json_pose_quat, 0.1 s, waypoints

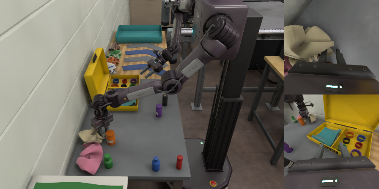R 394 -201 122, 76 50 -42, 55 -84 0, 50. L 616 230 16, 2 0 -100, -73 -69 -1, 28. Base. Camera 394 1106 905, 1 -81 -59, -100 0 -2
{"right": {"position": [0.394, -0.201, 0.122], "rotation": [0.155, -0.808, -0.241, -0.514], "gripper": 0.050}, "left": {"position": [0.616, 0.230, 0.016], "rotation": [0.004, -0.918, 0.396, -0.009], "gripper": 0.028}, "base": [0.000, 0.000, 0.000]}

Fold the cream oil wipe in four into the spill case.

{"right": {"position": [0.394, -0.200, 0.123], "rotation": [0.154, -0.809, -0.242, -0.513]}, "left": {"position": [0.617, 0.229, 0.014]}}
